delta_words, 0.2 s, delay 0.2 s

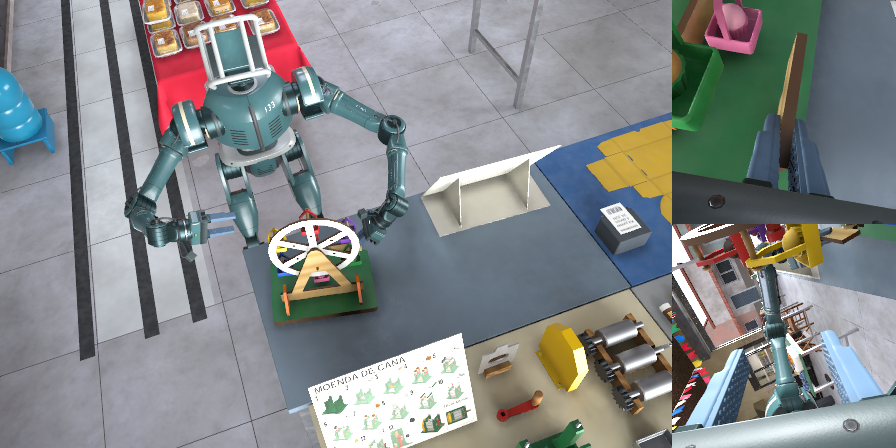R -434 1305 1025, 91 26 33, -28 96 2, 60. L -78 1542 1090, -69 69 -19, -12 15 98, 8. Base. Camera 1631, -7 79 61, 100 9 0

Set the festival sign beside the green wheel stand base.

R right 0 L right 1 down 8 near 1 tipnear 1 cw 1 tipright 1 close 8 B500500500
